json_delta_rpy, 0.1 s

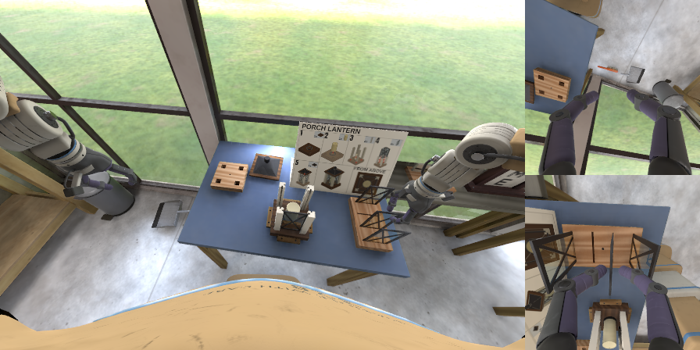R 349 -426 164, -1 1 -100, -99 11 1, 17, tips 0 -17 146, 0 17 146. L 359 419 293, 16 5 -99, -31 95 0, 42, tips 0 30 146, 0 -29 147. Base. Camera 90 2 709, 60 2 -80, 3 -100 0

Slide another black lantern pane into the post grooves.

{"right": {"position": {"x": 0.1, "y": 0.1, "z": -2.5}, "grip": 0.09, "thumb": {"thumb_x": 0.0, "thumb_y": 1.4, "thumb_z": 0.0}, "index": {"index_x": 0.0, "index_y": -1.4, "index_z": 0.0}}}
